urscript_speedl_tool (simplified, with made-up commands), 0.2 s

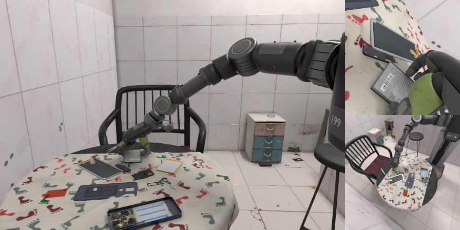R -145 362 811, -9 99 12, -98 -7 -20, 35, tips 19 16 101, 19 85 100, 6 50 61, -12 47 56, -26 46 51. Camera 383, 0 26 97, 100 1 0

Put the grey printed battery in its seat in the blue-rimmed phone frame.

speedl(in_tool([0.000, 0.005, 0.001, 0.00, 0.00, 0.00]), a=5)
rq_move(193)
set_thumb([0.000, 0.000, 0.000])
set_index([0.000, 0.000, 0.000])
set_middle([0.000, 0.000, 0.000])
set_ring([0.000, 0.000, 0.000])
set_little([0.000, 0.000, 0.000])
